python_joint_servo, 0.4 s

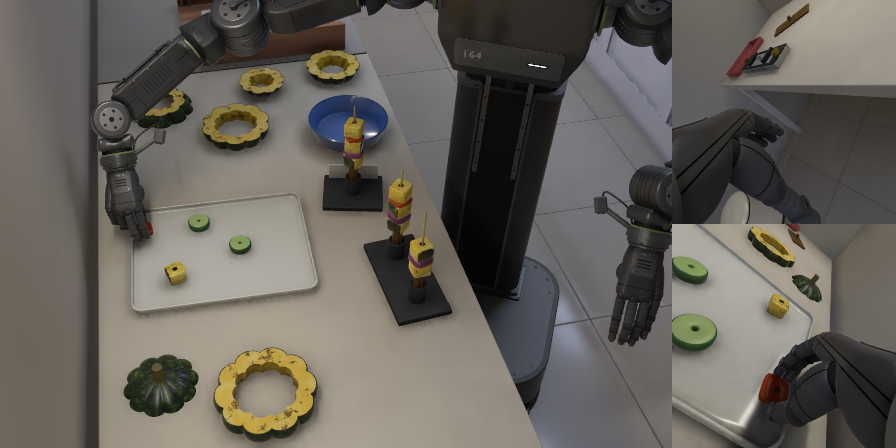R joints 62 65 -86 37 142 -58 -75, 501 -573 817, -4 9 -100, 89 45 0, 29, tips 13 18 105, 20 59 106, 6 60 105, -8 34 55, -18 33 50. L joints 52 65 -65 119 41 -66 57, 502 260 886, 0 0 -100, -100 0 0, 81, tips 13 10 103, 18 -89 104, 3 -90 105, -11 -90 102, -24 -88 86. Torso joints 706. Base. Camera 1397 91 1850, -68 -22 -70, -31 95 0
right.servo_j([1.081, 1.141, -1.495, 0.640, 2.471, -1.005, -1.316])
right.gripper.move(0.029)
right.move_thumb(0.013, 0.018, 0.105)
right.move_index(0.020, 0.059, 0.106)
right.move_middle(0.006, 0.060, 0.105)
right.move_ring(-0.008, 0.034, 0.055)
right.move_little(-0.018, 0.033, 0.050)
left.servo_j([0.902, 1.143, -1.130, 2.077, 0.724, -1.152, 1.002])
left.gripper.move(0.081)
left.move_thumb(0.013, 0.010, 0.103)
left.move_index(0.018, -0.089, 0.104)
left.move_middle(0.003, -0.090, 0.105)
left.move_ring(-0.011, -0.090, 0.102)
left.move_little(-0.024, -0.088, 0.086)
torso.move(0.706)
base.move(0.000, 0.000, 0.000)

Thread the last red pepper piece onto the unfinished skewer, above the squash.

right.servo_j([1.107, 1.201, -1.493, 0.766, 2.414, -0.974, -1.237])
right.gripper.move(0.011)
right.move_thumb(0.014, 0.036, 0.100)
right.move_index(0.019, 0.049, 0.103)
right.move_middle(0.005, 0.051, 0.102)
right.move_ring(-0.008, 0.034, 0.052)
right.move_little(-0.017, 0.033, 0.047)
left.servo_j([0.901, 1.144, -1.130, 2.078, 0.724, -1.152, 1.003])
